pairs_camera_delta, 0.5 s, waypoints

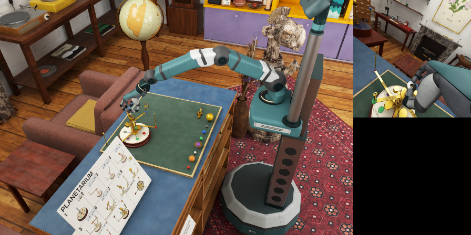R -247 -28 1627, -4 90 44, -96 -15 24, 10, tips 18 29 106, 18 64 108, 7 45 63. Base. Camera 1241, -4 -75 -66

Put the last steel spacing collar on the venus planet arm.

position x=+2 y=+9 z=+10 rotation rx=+0.1 ry=+0.0 rz=+0.2 grip=-10 thumb thumb_x=+0 thumb_y=+2 thumb_z=-2 index index_x=+0 index_y=-5 index_z=-2 middle middle_x=+0 middle_y=+0 middle_z=+0 | base forward=+0 left=+0 turn_left=+0.0
